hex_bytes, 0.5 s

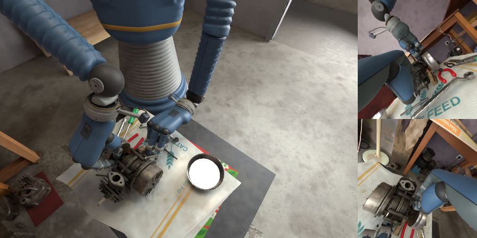R -234 588 237, 5 99 15, -67 15 -73, 0, tips 26 58 198, 30 90 200, 11 70 103, -18 67 91. L -111 669 303, -36 70 -61, 48 71 52, 0, tips 37 -70 129, 31 -81 199, 10 -70 119, -18 -65 106. Camera 722, 1 82 57, 100 -1 0

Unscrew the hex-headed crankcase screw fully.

7E67D6808367853842FFD8008008008008008008018107F28008107F98017FF800800800800FFF800800800800800800800800800800800800
